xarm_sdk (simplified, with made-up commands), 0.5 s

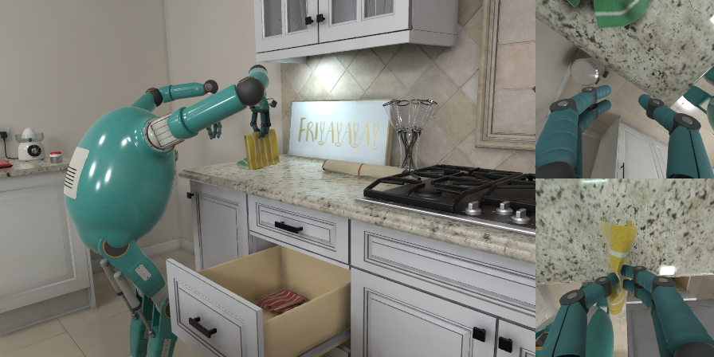R 446 -257 1092, 0 -1 -100, 5 -100 1, 0, tips 0 -15 145, 12 1 146, -12 2 146. L 503 222 1058, 0 -1 -100, -82 -58 0, 38, tips 0 28 145, 12 -27 147, -12 -27 147. Base. Camera -569 -1666 1242, 58 79 -19, 80 -60 -3
right.set_servo_cartesian([445.9, -257.0, 1092.2, 179.2, 0.1, 2.7])
right.set_gripper_position(0)
right.move_thumb(0.0, -15.3, 144.9)
right.move_index(11.5, 1.0, 145.9)
right.move_middle(-11.5, 2.4, 146.1)
left.set_servo_cartesian([503.4, 222.4, 1057.8, 179.8, -0.3, -54.8])
left.set_gripper_position(256)
left.move_thumb(0.0, 28.1, 145.4)
left.move_index(11.5, -26.9, 146.7)
left.move_middle(-11.5, -26.9, 146.7)
base.move(0.0, 0.0, 0.0)

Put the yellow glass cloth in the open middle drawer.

right.set_servo_cartesian([422.8, -273.3, 1092.9, 179.9, -0.2, 2.7])
right.set_gripper_position(1)
right.move_thumb(0.0, 5.2, 135.5)
right.move_index(11.5, -13.8, 138.2)
right.move_middle(-11.5, -12.8, 138.4)
left.set_servo_cartesian([503.4, 222.6, 1057.9, 179.8, -0.3, -54.7])
left.set_gripper_position(257)
left.move_thumb(0.0, 28.2, 145.4)
left.move_index(11.5, -27.0, 146.7)
left.move_middle(-11.5, -27.0, 146.8)
base.move(-0.1, -0.1, 0.0)
